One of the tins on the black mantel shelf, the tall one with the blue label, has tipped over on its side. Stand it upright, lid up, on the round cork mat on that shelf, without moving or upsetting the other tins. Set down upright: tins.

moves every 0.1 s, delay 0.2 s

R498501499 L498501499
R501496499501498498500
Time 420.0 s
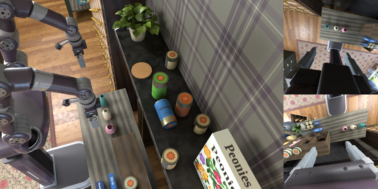C557 R446737370500600500470500595094e383643350 L417741459499600499530500405094e357643441

R507489498501494495500
R515481497502490492500
R522474497502486489500
R529469496502482487500
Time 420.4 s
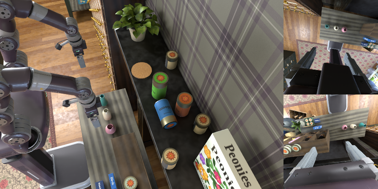C557 R449734369504600501465500594094e382643349 L417741459499600499530500405094e357643441

R535466495501478485500
R540465493499477483500
R542467493498476483500
R543470493496476484500
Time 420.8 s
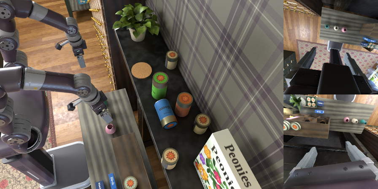C557 R465719367525597508438509578094e379642347 L417741459499600499530500405094e357643441

R544472492495476484500
R545475492493477484500
R545478492492477485500
R545482492490476486500
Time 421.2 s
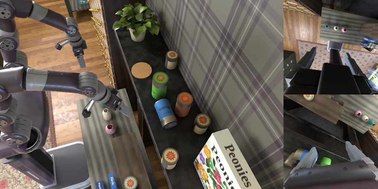C557 R481708365539591513421527555094e383642347 L417741459499600499530500405094e357643441

R544485492489476487500
R542489493488477488500
R540493493488477489500
R534497493488478490500
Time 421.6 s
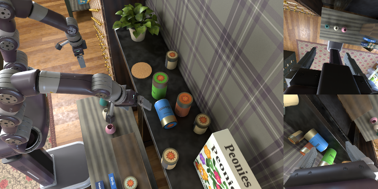C557 R501700362550585516414547520094e394645347 L417741459499600499530500405094e357643441

R527499494488481492500
R519501495490486494500
R512502497493490496500
R505502498496494498500
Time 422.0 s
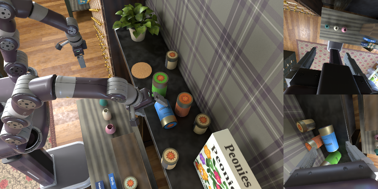C557 R515699359555582517419557485094e406651346 L417741459499600499530500405094e357643441

hold
R497501500500499499500
hold
hold
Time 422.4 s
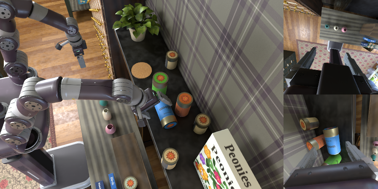C557 R519699358555581517422558476094e410653345 L417741459499600499530500405094e357642441

hold
hold
hold
R495501500
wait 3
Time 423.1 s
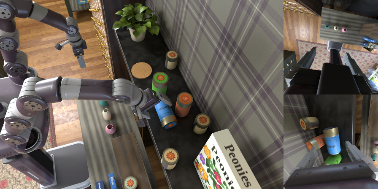C557 R519699359556581517422558476094e410653345 L417741459499600499530500405094e357643441

R500507501
R503513502500500501496
R506519504
R507521504499500501490 L498501500
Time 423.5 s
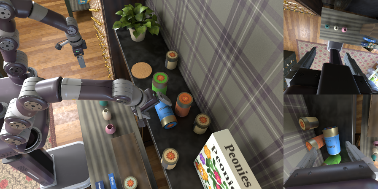C557 R519701359556581517422558476091e410653346 L417741459499600499530500405094e357643441

R508522504499500501500
R508521503500500501491
R506518503
R504514502
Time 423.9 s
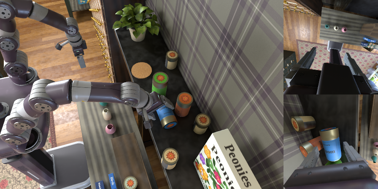C557 R524709361554583517421556475071e416657347 L417741459499600499530500405094e357643441

R501509502
R499506501
hold
hold
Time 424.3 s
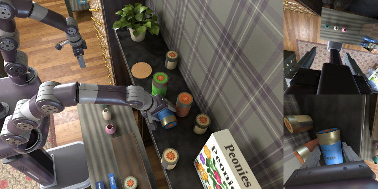C557 R527714362553583517421556476071e420661347 L417741459499600499530500405094e357642441

R496501500500500500460
R496501500500500500460
R496501500500500500460
R496500500500500500490
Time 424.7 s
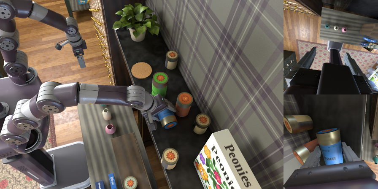C557 R527715362553583517421556476063e420661347 L416741459499600499530500405094e357643441

R495500500500500499490
R495500500500500499490
hold
hold
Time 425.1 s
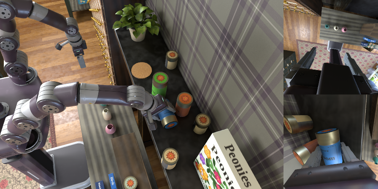C557 R527715362554583516421556476063e420661347 L417741459499600499530500405094e357643441

hold
R496500499
hold
hold
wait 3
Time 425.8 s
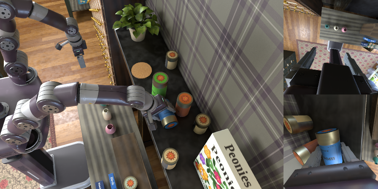C557 R527714362554583516421556476063e420661347 L417741459499600499530500405094e357643441

R495500500
hold
R495499500
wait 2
R489492498
R482484496
R473477495499500499500
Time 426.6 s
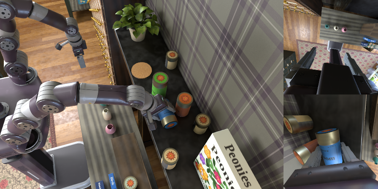C557 R526713362554583516421556476063e419660347 L417741459499600499530500405094e357643441

R466474496497500497500
R466476500493499492500
R469481505488499489500
R474486509485500488500
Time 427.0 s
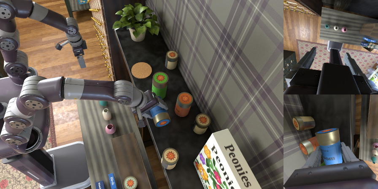C557 R515704360559580512424559473063e405651347 L417741459499600499530500405094e357642441

R478488512485500488500
R480490514485498488500
R481491517485497488500
R481492520484497488500
